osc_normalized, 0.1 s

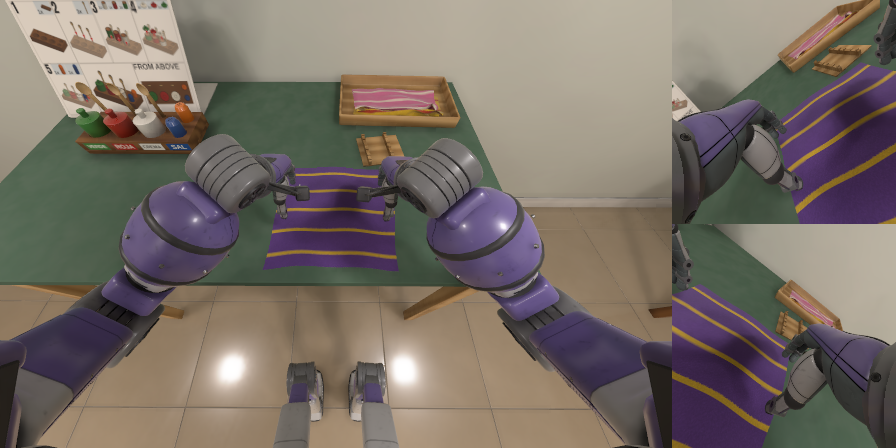R 451 -107 61, 5 0 -100, 100 -3 5, 73, tips 15 3 125, 21 91 126, 4 91 125, -13 91 122. L 457 107 60, 5 0 -100, -100 4 -5, 73, tips 15 -2 125, 21 -90 126, 4 -91 125, -13 -92 122. Base. Head 0 60. Camera 161 0 451, 50 0 -87, 0 -100 0

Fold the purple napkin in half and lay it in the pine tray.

[0.000, 0.001, -0.055, 0.000, 0.000, 0.000, -0.52, 0.000, 0.000, 0.000, 0.000, 0.000, 0.000, 0.000, 0.000, 0.000, 0.000, 0.000, 0.000, -0.002, -0.001, -0.053, 0.000, 0.006, 0.002, -0.53, 0.000, 0.000, 0.000, 0.000, 0.000, 0.000, 0.000, 0.000, 0.000, 0.000, 0.000, 0.000, 0.000, 0.000, 0.000, 0.000, 0.000]
